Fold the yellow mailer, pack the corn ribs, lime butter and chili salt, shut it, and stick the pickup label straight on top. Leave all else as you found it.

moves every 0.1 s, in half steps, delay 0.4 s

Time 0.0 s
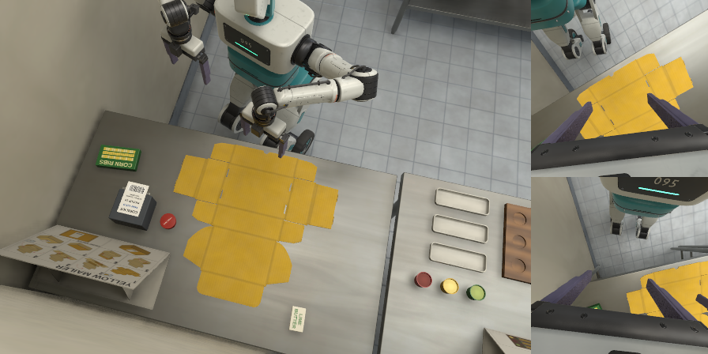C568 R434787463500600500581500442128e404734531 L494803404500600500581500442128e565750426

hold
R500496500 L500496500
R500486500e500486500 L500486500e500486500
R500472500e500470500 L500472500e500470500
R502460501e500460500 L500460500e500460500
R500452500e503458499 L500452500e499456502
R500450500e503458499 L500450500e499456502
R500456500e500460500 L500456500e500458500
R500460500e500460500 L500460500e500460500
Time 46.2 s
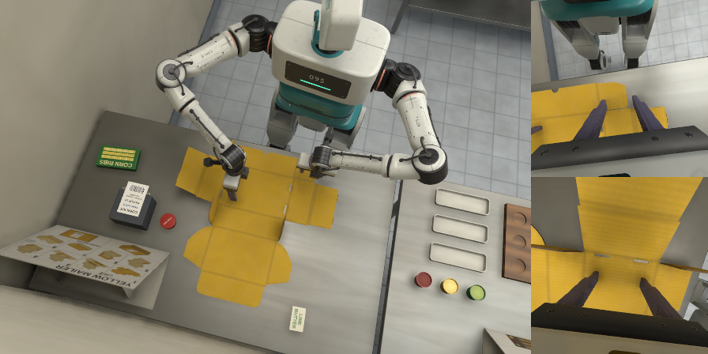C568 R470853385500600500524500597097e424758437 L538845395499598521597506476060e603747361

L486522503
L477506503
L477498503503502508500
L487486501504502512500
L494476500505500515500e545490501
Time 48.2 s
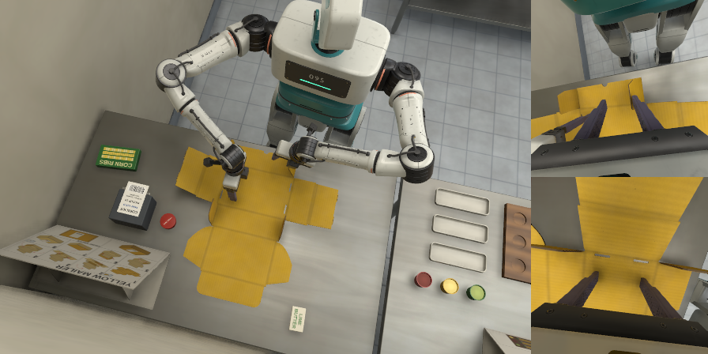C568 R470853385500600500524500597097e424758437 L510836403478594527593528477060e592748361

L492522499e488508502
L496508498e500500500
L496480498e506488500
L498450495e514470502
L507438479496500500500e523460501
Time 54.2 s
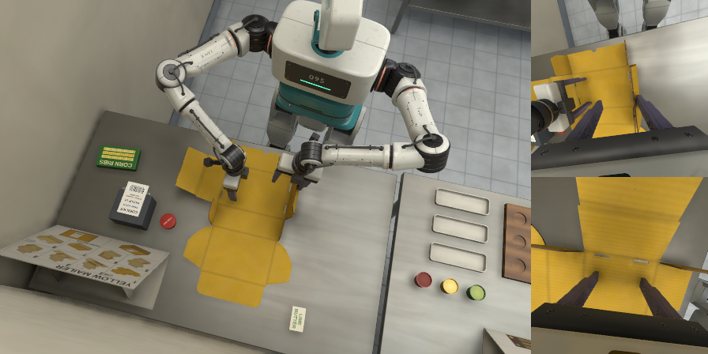C568 R470853385500600500524500597097e424758437 L512815374480598505595520477079e599735365

R580486479493500475500 L518464525497532497481
R589498474492502473500 L507484540495546496500
R587500473492502473500e511520485 L506508548493558495486
R574504479493500475500e510518487 L506518552493564495500e476504495
R554512485495500481500 L505518552493566495488e474500494
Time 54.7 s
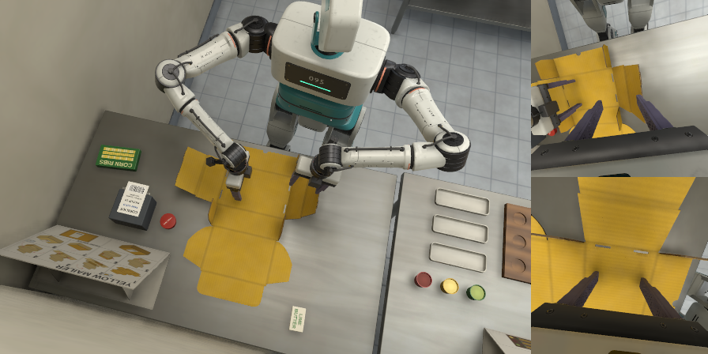C568 R477850384506600499524500597096e424758437 L528813371483599504594517471079e613735367

R527526492 L503518549493566495500e470502494
R507534499 L505520550495564496488e469506496
R500526500 L505518550495564496500
L506520548493564495487
L506520548493564495500
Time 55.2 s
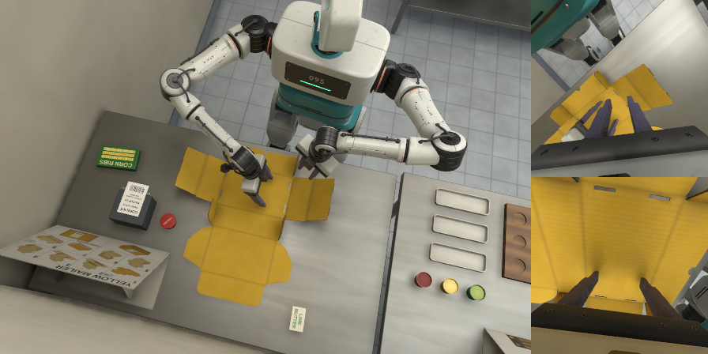C568 R498851378529596493524500597096e427763433 L529813384490599505565510425034e609734366

L503522551495564496491
L500530558497554497500e445502503
L494538560497542497500
L489540554498524499500
L487538542500508500500
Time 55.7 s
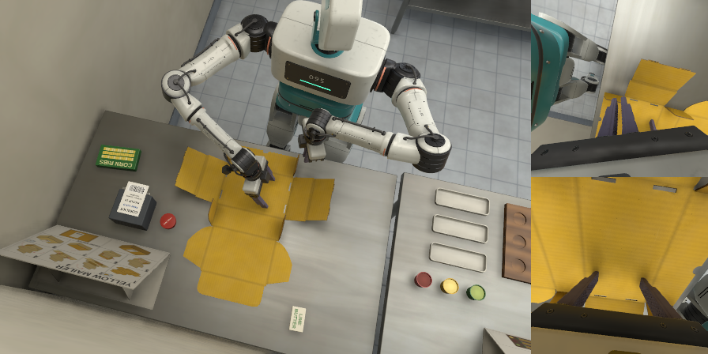C568 R499852378530595493524500597096e428765433 L531818399498600502509502400009e599736365

L492522520
L496506505
hold
hold
L496532500
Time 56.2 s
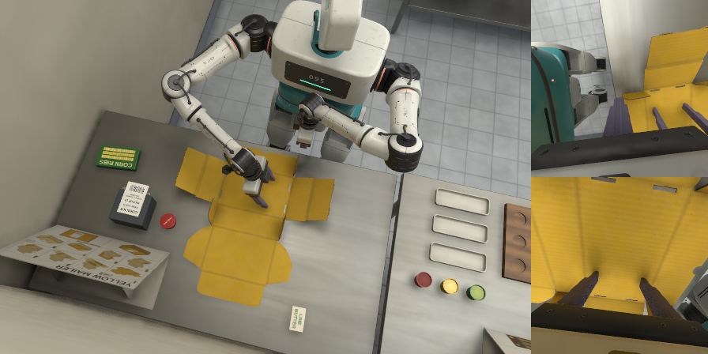C568 R499852378530595493524500597096e428765433 L529828414501600499476499403000e582738366

L490564502
L489568500
L489556495
L492530484
L492502473e512496496
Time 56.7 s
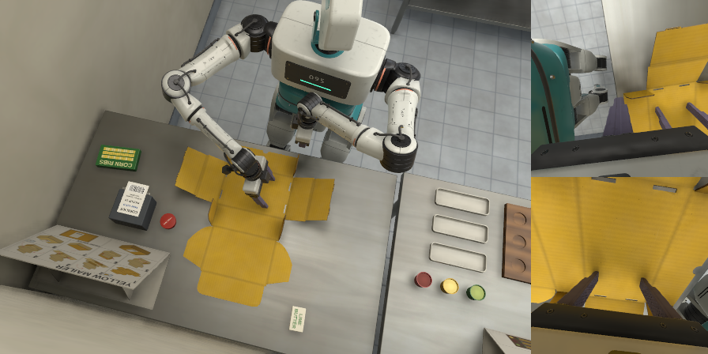C568 R499852378530595493524500597096e428765433 L528831415500600500476500403000e579739366

L493484471e521484496
L491476468
L489472459
L486470449
L485474442
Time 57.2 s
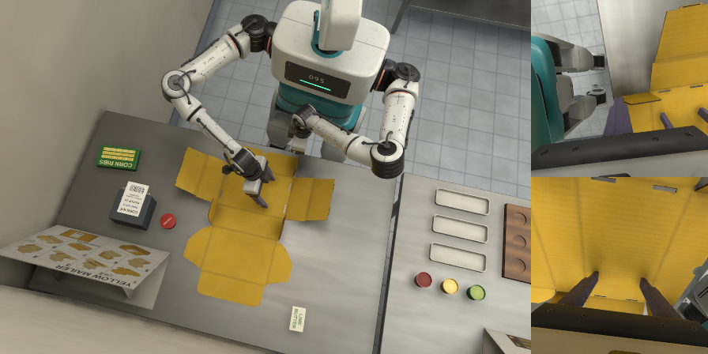C568 R499852378530595493524500597096e428765433 L526842414501600500476500403000e576746365

L484482439
L483492437
L484502435
L485510437e512506496
L485518442e508506497
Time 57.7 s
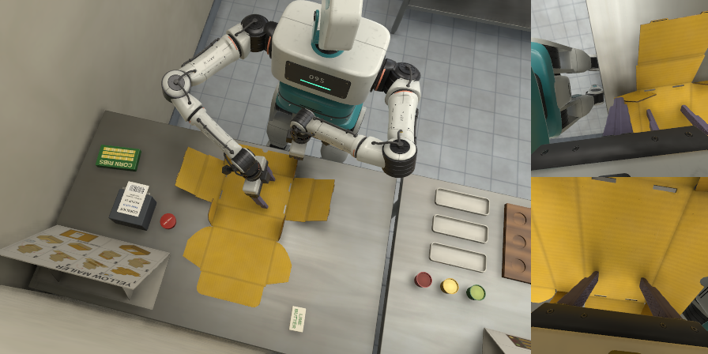C568 R499852378530595492525500597096e428765432 L524834405501600501476501403000e583743364

L488522452
L490518461
L492494466
L492468462497498501500
L486462444490498502500
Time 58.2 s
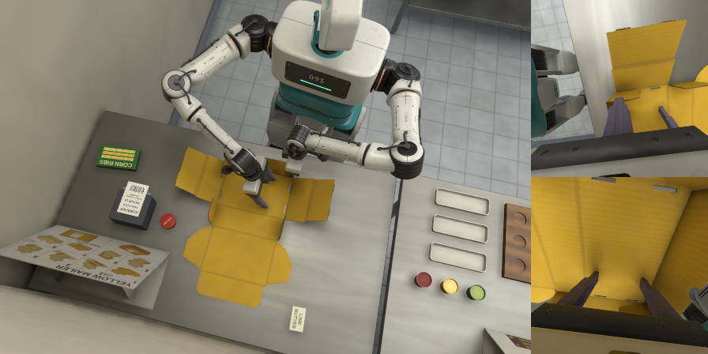C568 R499852378530595492525500597096e428765433 L520833389501600500476500403000e587743363

L481470425485500505500
L477480410481502505500e500484504
L474488401479500504500e494488504
L473496398481500505500e491502501
L475504399483500504500e492510499
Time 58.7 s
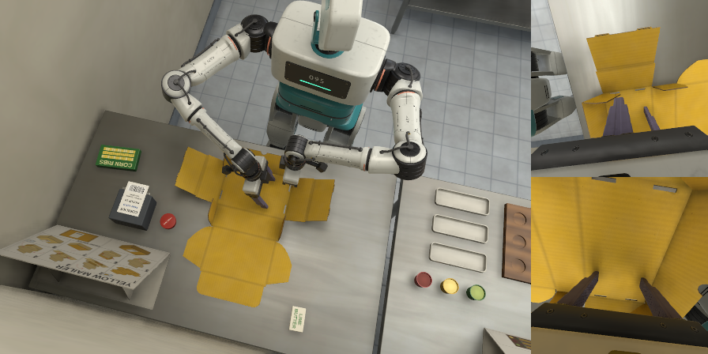C568 R499852378530595492525500597096e428765433 L517829378500600497477497403000e588743363

L475508399485500505500e486514498
L473512398488500504500e481518499
L476518401488500504500e477526497
L478530413490500504500e477530497
L485552446e482532497
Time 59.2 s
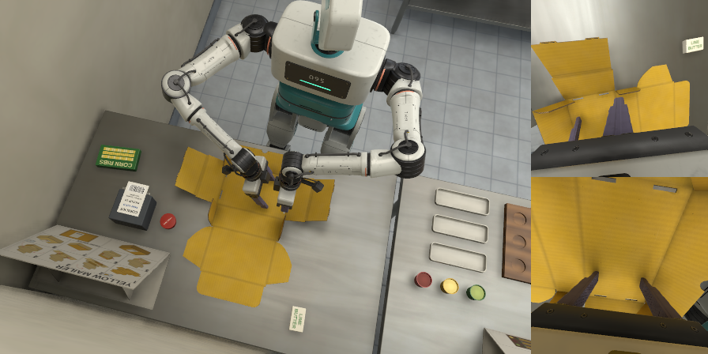C568 R499852378530595492525500597096e428765433 L511825352496598480477479405000e587742364

L494572482496500500500
L500566504
L504546517
L505520524
L507500529
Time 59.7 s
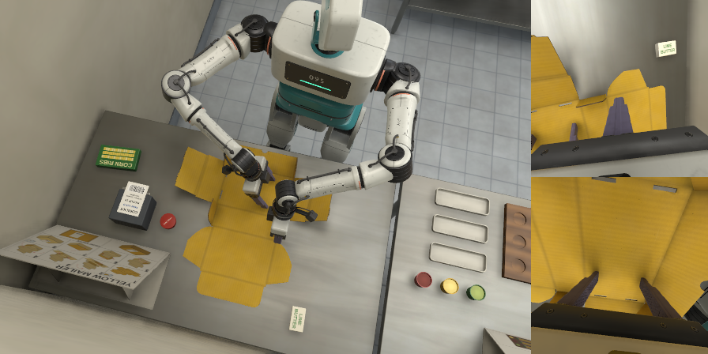C568 R499852378530595492525500597096e428765433 L505832328493596471478470407000e581749363

L506486526
L507482529
L509478536
L511476546e514472504
L512478555e511470505
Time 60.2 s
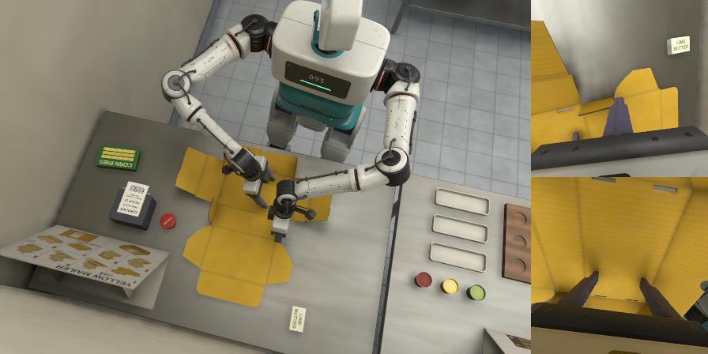C568 R499852378530595492525500597096e428765433 L506841333493595469478468408000e581753362

L512484559e511474505
L514494560
L516502561
L516510561
L515518558
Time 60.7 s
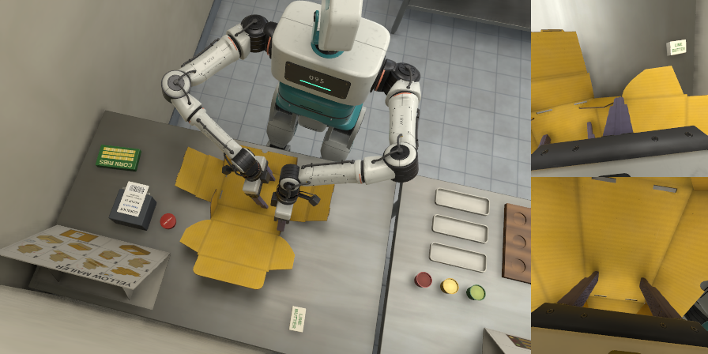C568 R499852378530595492525500597096e428765433 L508833342493594468478467408000e584746363

L512522548
L509522536
L505522519
R498522504 L501520507
R491498505500498500500
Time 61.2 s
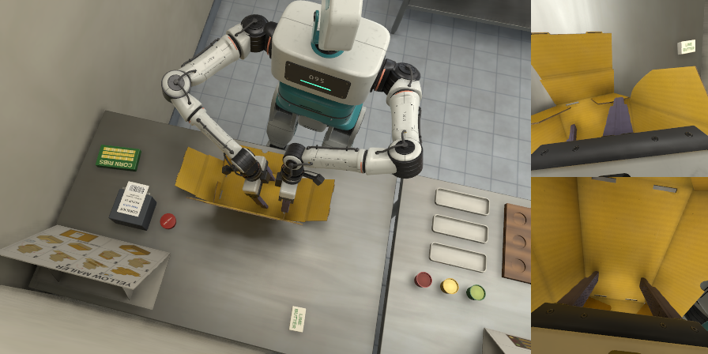C568 R499852378530595492525500597096e428765433 L512832357493595468478467408000e586742364

R481470509
R467444512500500504500
R456434517502500510497
R448434522505500515500e487448525
R439434527505500519495
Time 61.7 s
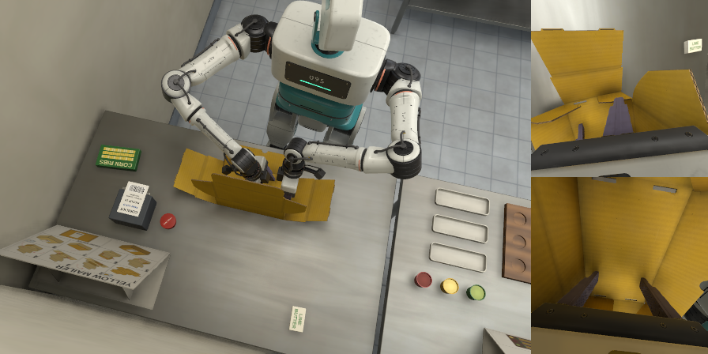C568 R498852378530595493524499597096e427765433 L513834361493595468478467408000e585743364

R433436531507500520500
R433440535507500520500
R437452541506498518500
R439464548505500515496e483476547
R442480556505500513500e480484553
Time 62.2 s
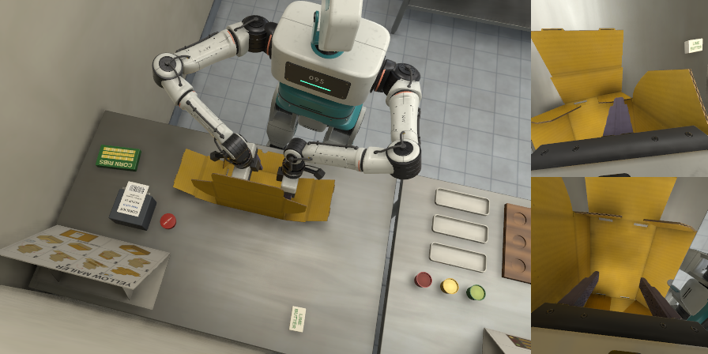C568 R485835384519598494524501597091e422753441 L513834361493595468478468408000e585743364

R448492558504500510500e479494556
R455496551503500508500
R465498542504500506500
R479500524
hold
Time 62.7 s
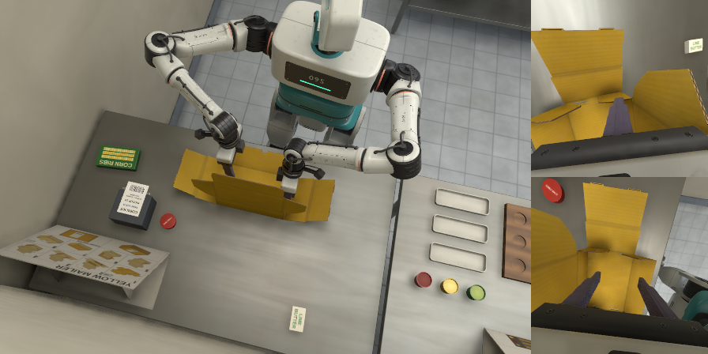C568 R468822396504600498524501597087e417746454 L513834361493595468478468408000e585743364

hold
hold
hold
hold
R500500500
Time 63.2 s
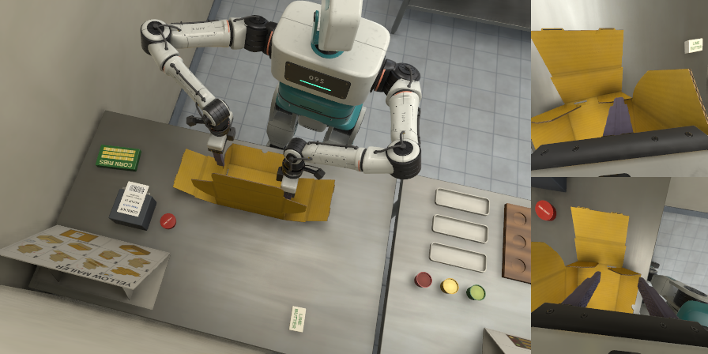C568 R461822405500600500524500597087e414747464 L513834361493595468478468408000e585743364

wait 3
R503532503
R505560504500500500493
R502554494
R496534483500502500481
R493514469
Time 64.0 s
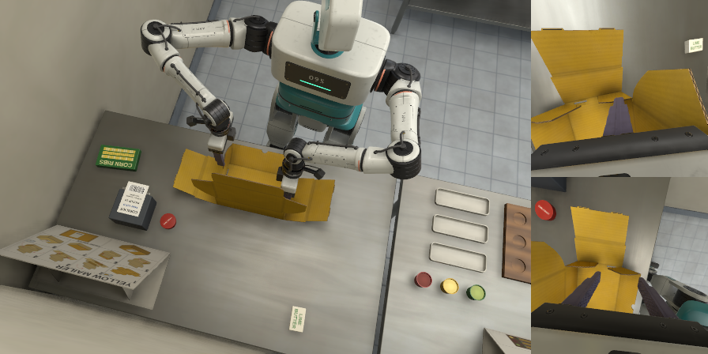C568 R461822405500600500524500597087e414747463 L513834361493595468478468408000e585743364

R490504457498500499495e507496477
R486508451e511494472
R486516451e509504473
R488522456e509510473
R488526460
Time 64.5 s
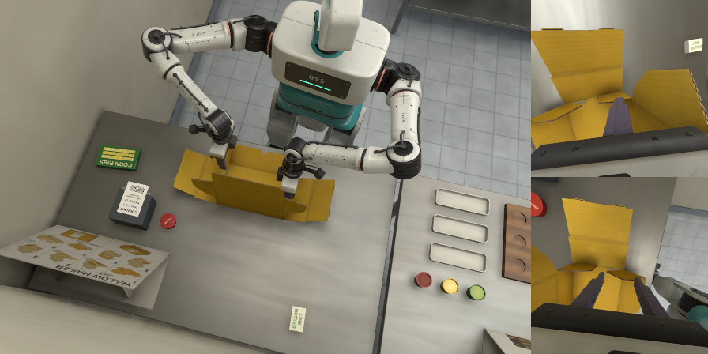C568 R461831403500600501525499597069e414750459 L513834361493595468478467408000e585743364

R490530472
R494530482 L504512506
R498526495 L505490504e506488502
L510468506507494499500e516476504
L523456507512476503500
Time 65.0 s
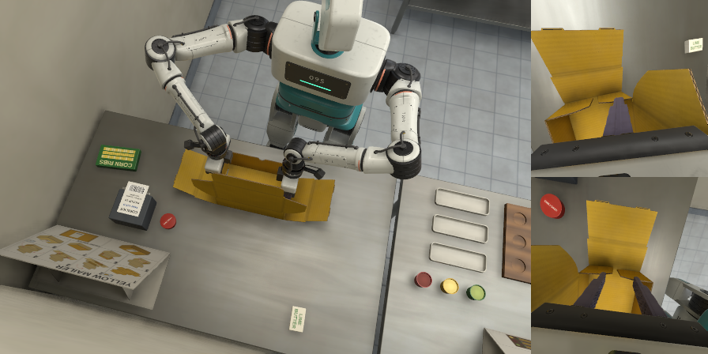C568 R458833390500600501525499597064e417751451 L513834361493595468478468408000e585743364

L538462512518460503510
L550474514521448502507
L555480514523442501508
L557486513523442501500e552496500
L559492509519440501500e556496501
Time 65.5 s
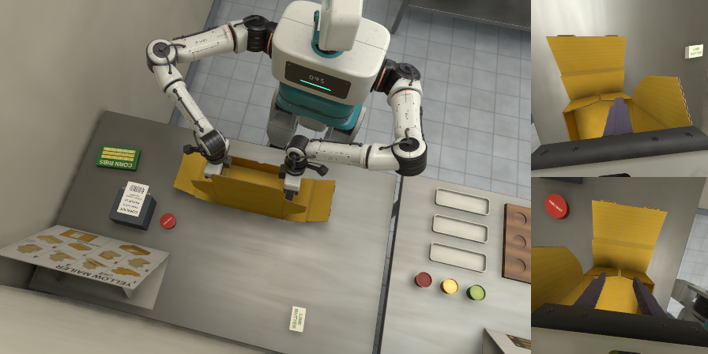C568 R457835388500600500525500597063e418751450 L516828363494596472486472405000e589739364

L561498504513438499500e555500503
L564504498510438498500e554500505
L564512492504440495500e547500507
L564518486499440493503e538500507
L567524480494438489500e530500506
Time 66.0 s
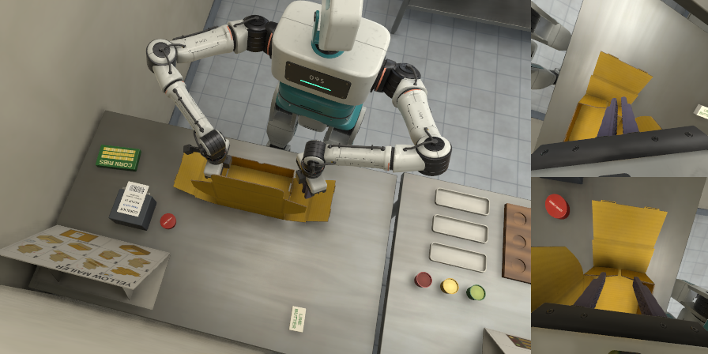C568 R457835388500600500525500597064e418751450 L532822367501600491539491408010e603738364

L566526477492440488500e524502505
L558524481494446489500e520504504
L546520482495456491500e514504504
L526512489496476494500
L506504496499492497500
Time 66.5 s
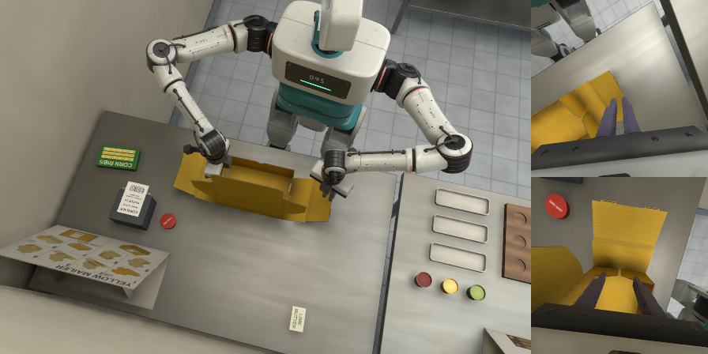C568 R457835388500600500525500597064e418751450 L550826365509599495584490446013e616738366

hold
hold
L499502497
hold
L498518499
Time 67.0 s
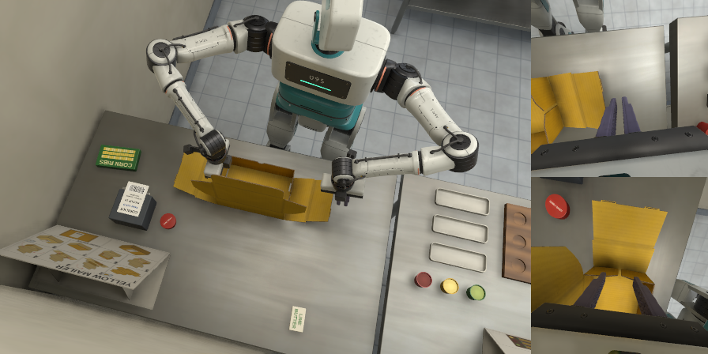C568 R457835388500600500525500597064e418751450 L561830362517598496596483476013e620738367

L495546502
L487542505502500505510
L474504506503500514500
R498522504 L462472508504500521523
L457460510505500524500
L445458512508500527540
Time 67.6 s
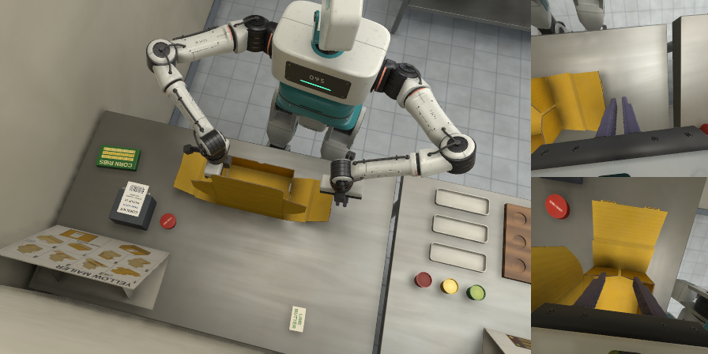C568 R457835388500600500525500597064e418751450 L560835362517598496596482476013e618741366

L437464515508500527528e515498506
L433472516507500525524e497496501
L431478515506500518500
L431486515504500510500
L432494513
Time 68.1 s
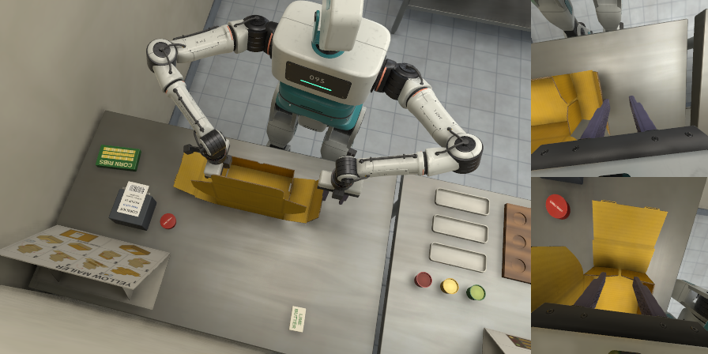C568 R457835387500600499525501597063e418751450 L551828365498600500597502476056e624742367

L436504513499500502500
L438512513
L443524513500500500497e438500492
L448538511
L456548508501500498489
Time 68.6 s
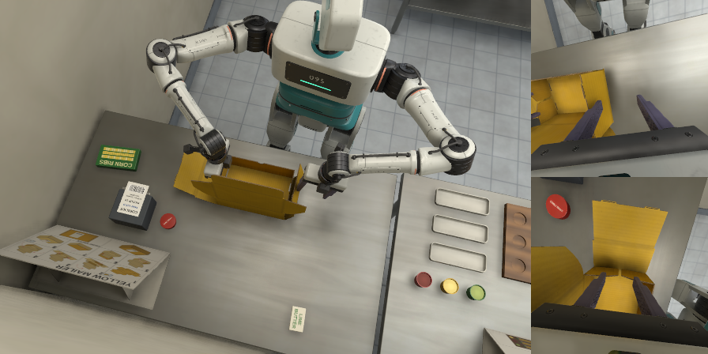C568 R457835387500600499525501597063e418751450 L532823369484599504596517477080e616740365

L463554506499500493500
L472556504495500485494
L484550502495500474500
L496548500494500467496
L505550498490500466500
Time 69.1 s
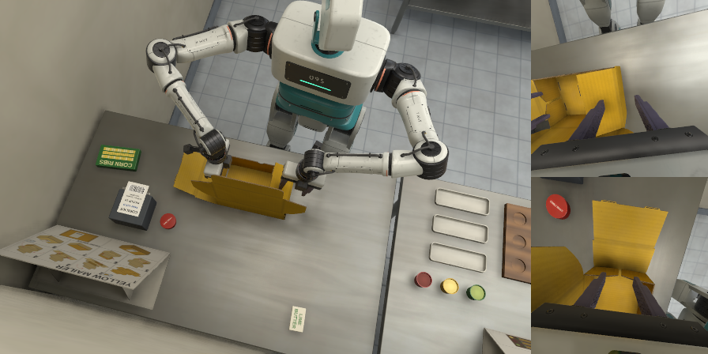C568 R457835387500600499525501597063e418751450 L517829373483599504596517477069e600742363

L510548496490500468493e420516521
L513544495491500468500e430516523
L513532495495500476479
L510516496498500488500
L513510495498500495490
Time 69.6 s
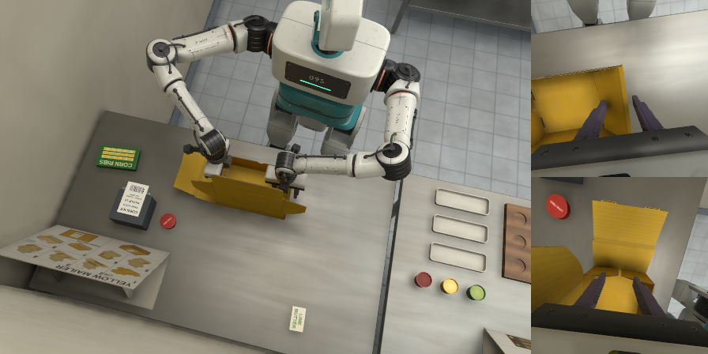C568 R457835387500600499525501597063e418751450 L514843374507600498597492477059e577747365

L513510495499500493490
L513512495499500493490
L513512495499500493490
L511510494499500493490
L508512497499500493490
